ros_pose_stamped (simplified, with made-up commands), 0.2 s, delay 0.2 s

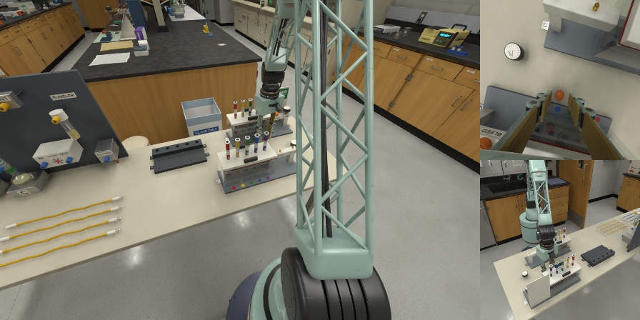R 683 -348 56, 0 1 -100, 4 100 1, 46. Base. Camera 51 170 682, 61 -35 -71, -50 -87 0
pose: {position: {x: 0.6826, y: -0.3481, z: 0.0560}, orientation: {x: -0.020, y: -1.000, z: -0.003, w: 0.002}}
gripper: {position: 0.0463}
base: {forward: 0.0000, left: 0.0000, turn_left: 0.000}

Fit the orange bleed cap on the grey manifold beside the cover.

pose: {position: {x: 0.6828, y: -0.3483, z: 0.0530}, orientation: {x: -0.021, y: -1.000, z: -0.001, w: 0.000}}
base: {forward: 0.0000, left: 0.0001, turn_left: 0.000}
